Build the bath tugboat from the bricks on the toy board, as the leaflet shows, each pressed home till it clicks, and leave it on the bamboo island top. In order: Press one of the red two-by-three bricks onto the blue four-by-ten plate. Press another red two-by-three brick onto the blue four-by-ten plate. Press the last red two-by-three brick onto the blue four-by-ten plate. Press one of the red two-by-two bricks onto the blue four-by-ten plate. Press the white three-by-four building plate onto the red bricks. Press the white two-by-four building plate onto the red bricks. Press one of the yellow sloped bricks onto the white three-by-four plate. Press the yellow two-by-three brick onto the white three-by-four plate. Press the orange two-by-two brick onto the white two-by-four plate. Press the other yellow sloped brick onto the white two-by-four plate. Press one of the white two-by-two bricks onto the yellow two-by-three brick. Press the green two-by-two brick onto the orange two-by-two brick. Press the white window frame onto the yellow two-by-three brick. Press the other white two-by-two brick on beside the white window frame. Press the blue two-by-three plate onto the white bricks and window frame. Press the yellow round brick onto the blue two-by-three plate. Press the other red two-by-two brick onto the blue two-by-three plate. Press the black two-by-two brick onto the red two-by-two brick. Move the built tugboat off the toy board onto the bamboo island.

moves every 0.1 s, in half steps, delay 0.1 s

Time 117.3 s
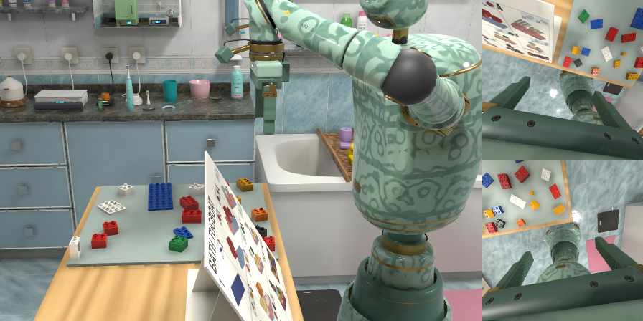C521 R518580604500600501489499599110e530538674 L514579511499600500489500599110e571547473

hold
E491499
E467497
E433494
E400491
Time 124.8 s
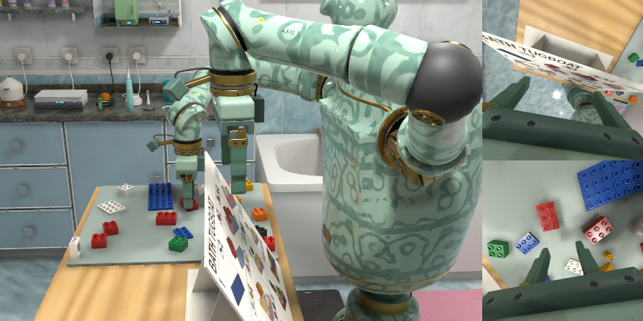C521 R472641553500600501499499600046e492572620 L499579442500600499485500599110e560535405

R472498493
R449500486
R437502482
R437502484500502500500
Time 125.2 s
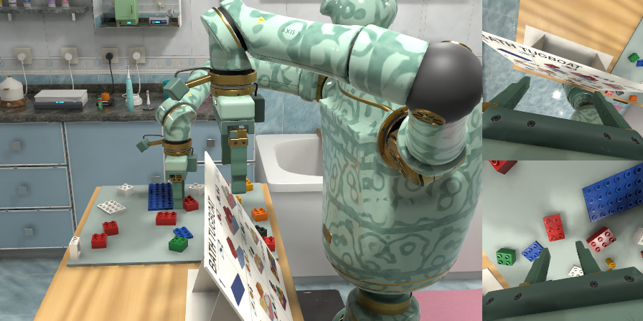C521 R462641550500600500499500600046e490572615 L499579442500600499485501599110e560535405

R461500490
hold
hold
hold
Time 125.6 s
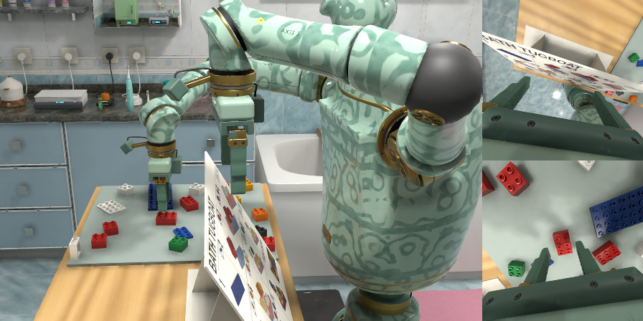C521 R457641549500600500500500600046e489573612 L499579442500600499485501599110e560535405

R503510501498500501500
R503524501
R503536501
R502540499
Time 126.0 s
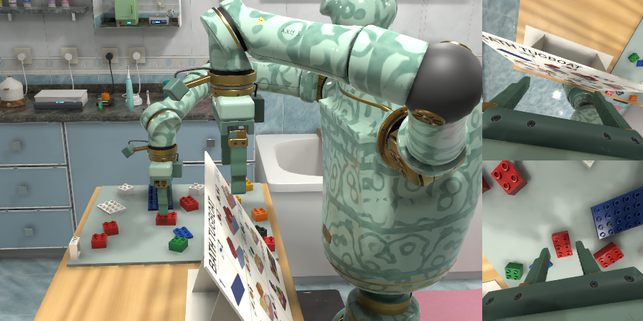C521 R457645549500600500500500600046e489575612 L499579442500600499485500599110e560535405

R502528499
R500514500500500500474
hold
hold
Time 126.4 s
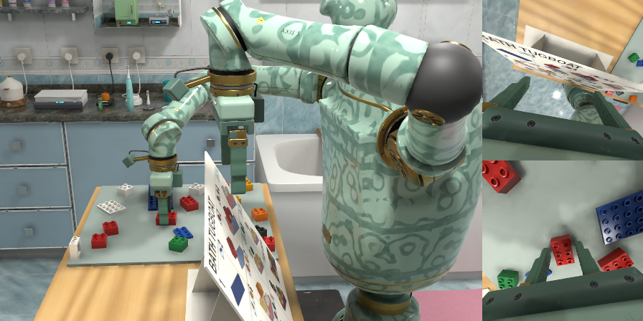C521 R457650549500600500500500600030e488578612 L499579442500600500485500599110e560535405

hold
R503496501
R503486501
R501478502500502500500
R496476512500510500500
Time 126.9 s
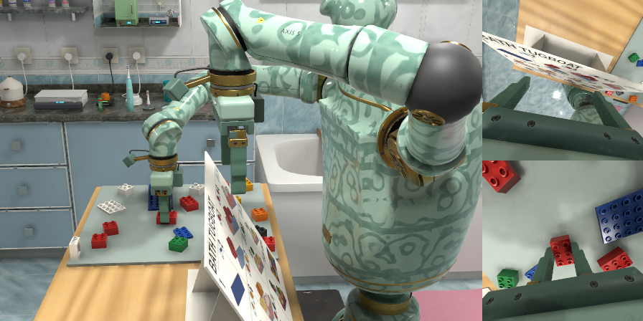C521 R458648549500600500500500600030e488577612 L499579442500600500485500599110e560535405

R492478526500522500500
R484482552500540500500
R479486573500558500500
R476488583500566500500
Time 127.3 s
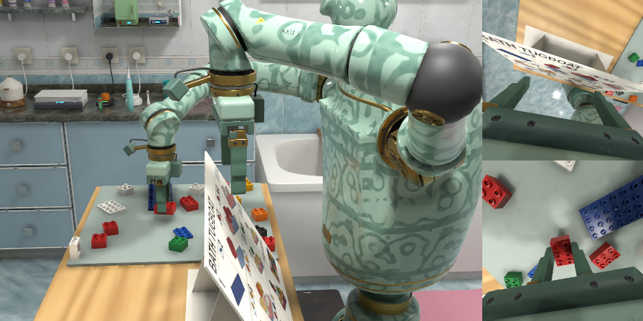C521 R455644557500600499523500597030e491575620 L499579442500600500485500599110e560535404

R476490584502566499500
R476494583502564499500
R475496585500566500500
R475498585500566500500
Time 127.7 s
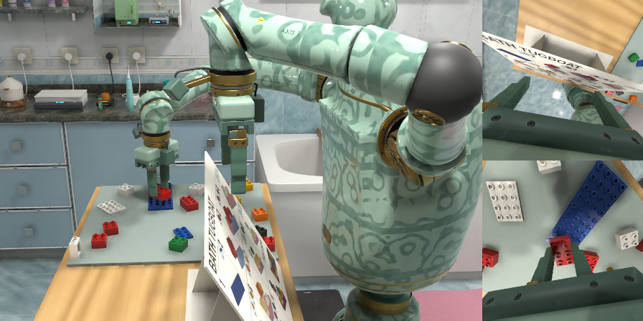C521 R449642575500600499566500575030e497575630 L499579442500600500485500599110e560535405

R476500583502566499500
R476502583503566501500
R477502580501564502500
R483506561501548502500
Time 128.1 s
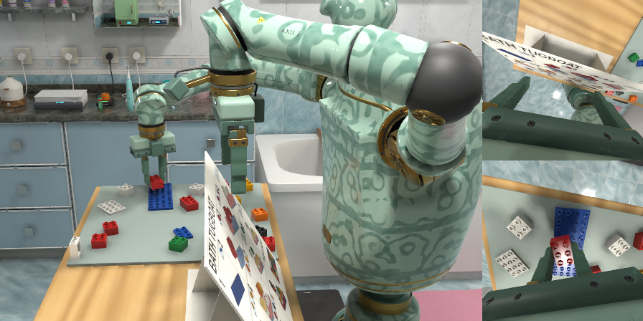C521 R444642592500600500594500534030e502577636 L499579442500600500485500599110e560535405

R490510539500530500500
R495512517502514499500
R499512504
hold
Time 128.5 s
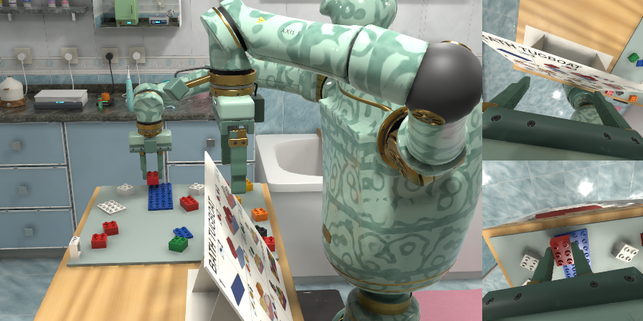C521 R442644600501600500599499514030e502578637 L499579442500600500485500599110e560535405

hold
hold
R503500497
R507502495
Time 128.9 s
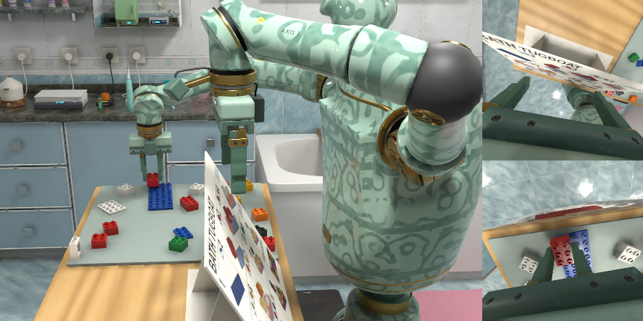C521 R442645599500600500599500515030e502578637 L499579442500600499485500599110e560535405

R507506495
R504508499
R502510499
R502510499
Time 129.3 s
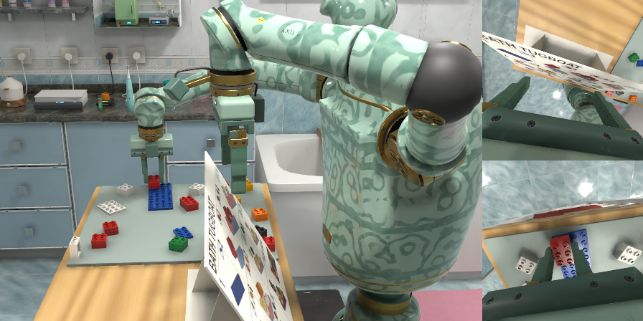C521 R443647599500600500599500515030e502579637 L499579442500600499485500599110e560535405

R502514499
R502522499
R503526501
R503526501
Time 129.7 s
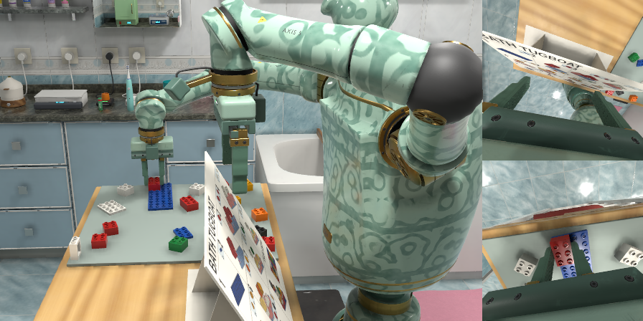C521 R443648599500600500599500514030e502580637 L500579442500600500485500599110e560535405

hold
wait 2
R503514501
R502502499499500498511
R502500499
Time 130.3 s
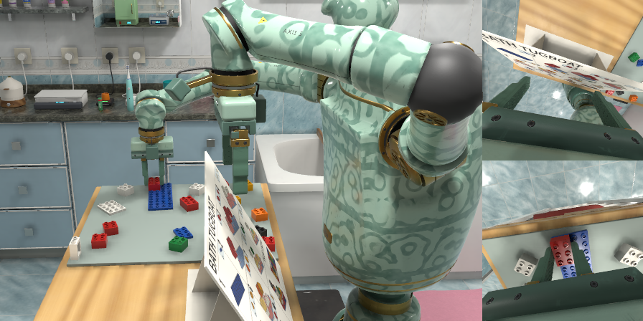C521 R443648599500600500599500514032e502580637 L499579442500600500485500599110e560535404

hold
hold
R500494500
R498474501
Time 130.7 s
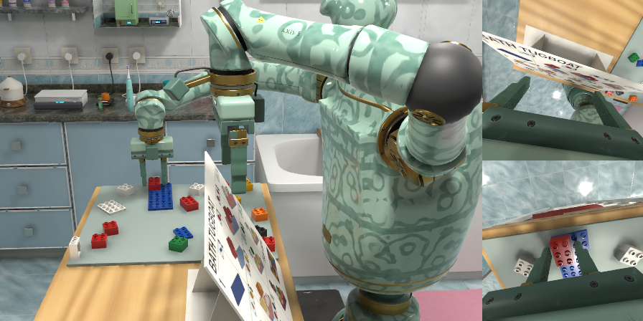C521 R443648599500600500599500514041e502579637 L499579442500600499485500599110e560535405

R500454500
R510454492500510500500
R519468481500522500520
R531482466500542500500
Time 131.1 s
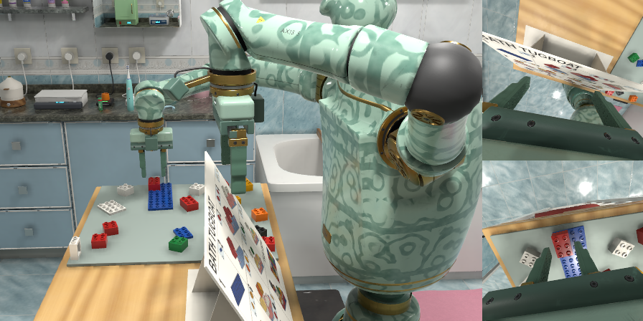C521 R444640598500600500600500509041e503576638 L499579442500600499485500599110e560535405

R543492453500558500500
R551502446500566500500
R553508446500568500500
R553512446498570501500
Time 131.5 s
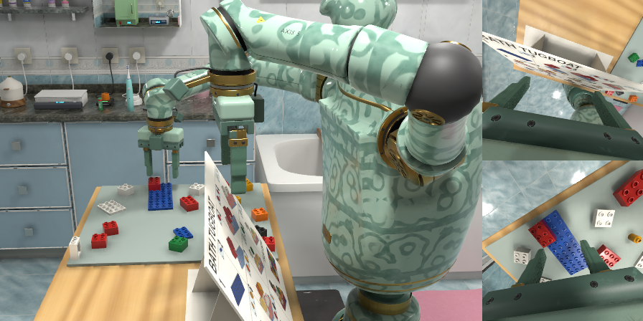C521 R453639588500600500594500467061e504578639 L499579442500600500485500599110e560535405

R550514444497568499500
R550514444497568499500
R549512447500564500500
R539510461500550500500
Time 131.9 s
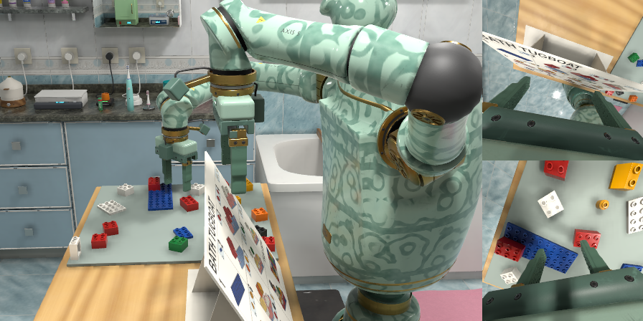C521 R464642576500600500566500425061e502582637 L499579442500600499485500599110e560535405

R523506475499532498500
R511504488499516498500
R505502496
hold
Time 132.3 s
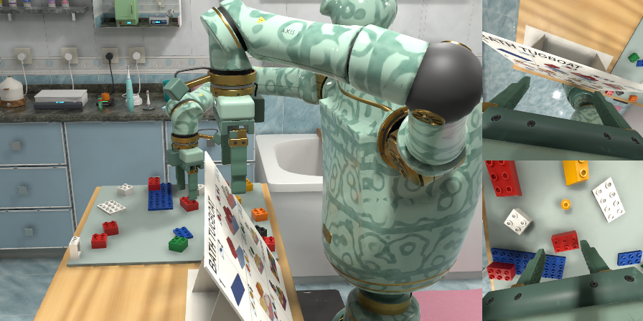C521 R469644571500600500549500413061e501584635 L499579442500600499485500599110e560535405

hold
R506502498
R511506494
R509512495
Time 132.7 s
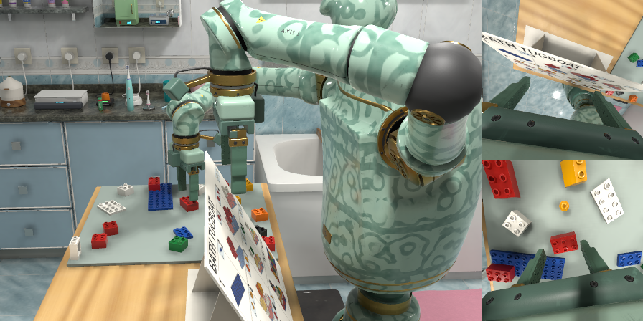C521 R470644571500600500549500413061e502584635 L499579442500600499485500599110e560535405

R504516499
R500520500
R500520500
R502516499
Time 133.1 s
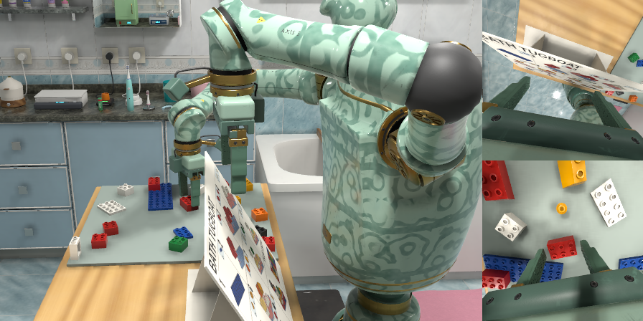C521 R470648570500600500550500413061e501586635 L499579442500600499485500599110e560535405

R502508499500500500474
hold
R501500502
hold
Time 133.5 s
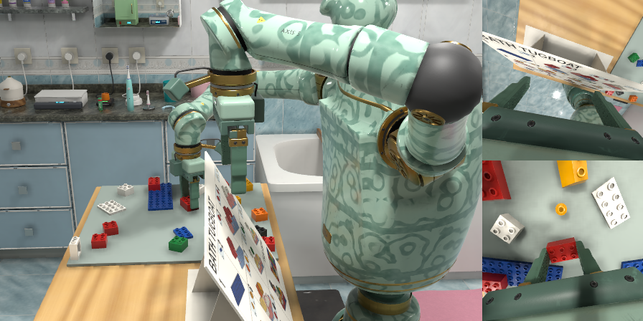C521 R470650570500600500550500413046e502587635 L499579442500600500485500599110e560535405

R500496500
R502482499
R499466503
R491460516500506500500
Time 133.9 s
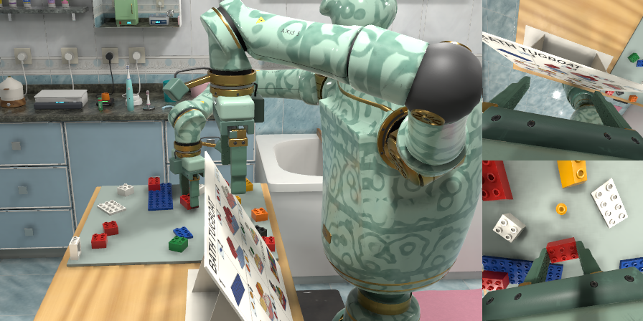C521 R470646571500600500550500413046e502585635 L499579442500600500485500599110e560535405

R480466533500512500500
R460474563500522500500
R442480590500532500500
R436486601501536502500
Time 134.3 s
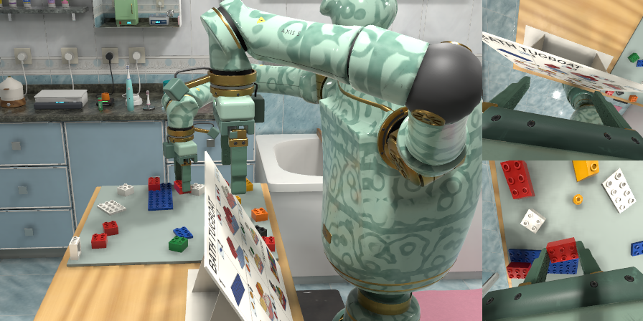C521 R462640583500600499535499406046e506582641 L499579442500600500485500599110e560535404

R439490598503534501500
R452496576503526501500
R470502547501516502500
R486508522501508502500
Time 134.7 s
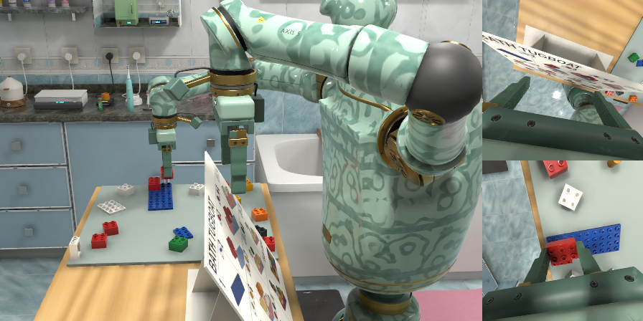C521 R451639599500600499516499401046e508581643 L499579442500600500485500599110e560535405

R496512508
hold
R502502499
hold
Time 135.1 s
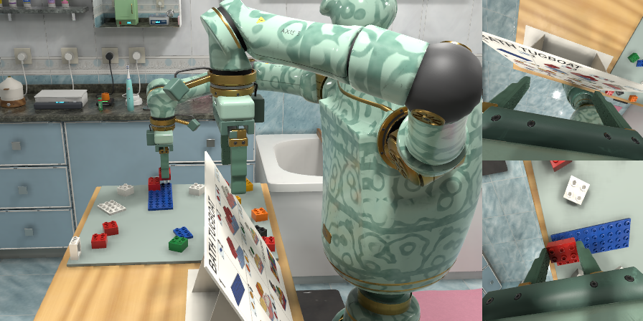C521 R451641600499600500515500401046e509582644 L499579442500600500485500599110e560535405

hold
R504504499
R506508498
R506518498
R504528499
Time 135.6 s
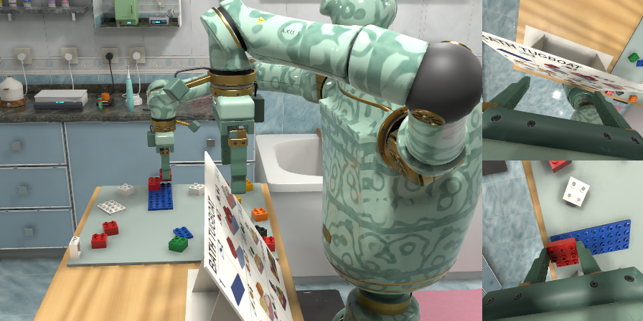C521 R451642600499600500515500401046e509583644 L499579442500600499485500599110e560535405

R500524500
R498512501
R498508501
R500510500
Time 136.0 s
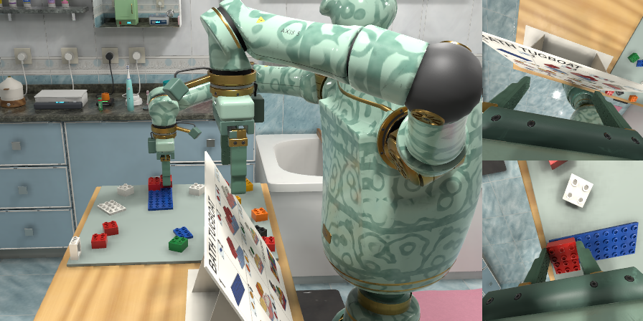C521 R451647600500600500515500401046e509584643 L499579442500600499485500599110e560535405

R502514499
R502520499
R502526499
R502528499
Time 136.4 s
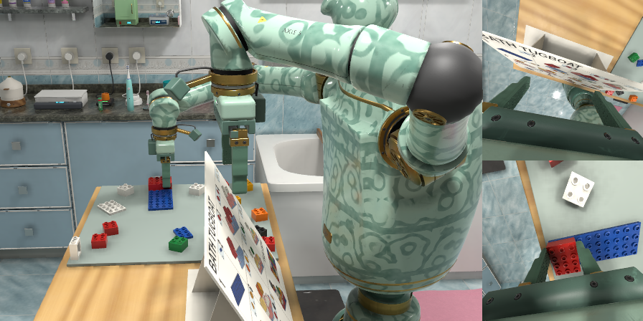C521 R451648600499600500515500401046e509585643 L500579442500600500485500599110e560535405

hold
hold
hold
R502514499
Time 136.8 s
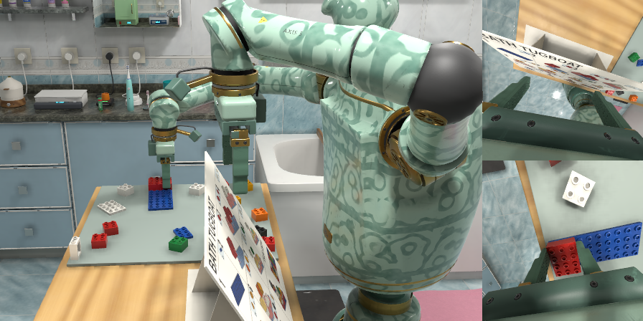C521 R451648600499600500515500401046e509585643 L500579442500600500485500599110e560535405

R502502499499500498511
R502500499
hold
hold
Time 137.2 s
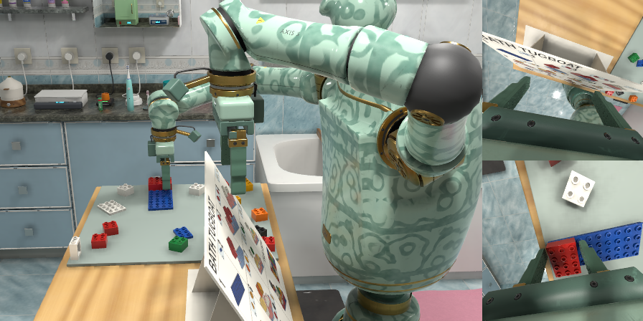C521 R451648599500600499515499401057e509585643 L499579442500600499485500599110e560535405

R502494499
R500474500
R503454501
R515456499500498500500
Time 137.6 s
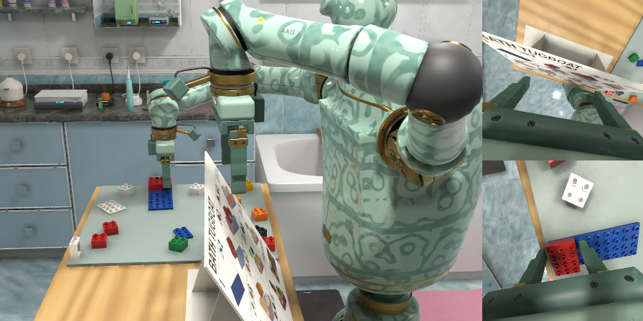C521 R451645599500600499515499401057e509583644 L499579442500600499485501599110e560535405

R530470500500494500488
R556486502500490500500
R579496502500486500500
R590506503499486498500
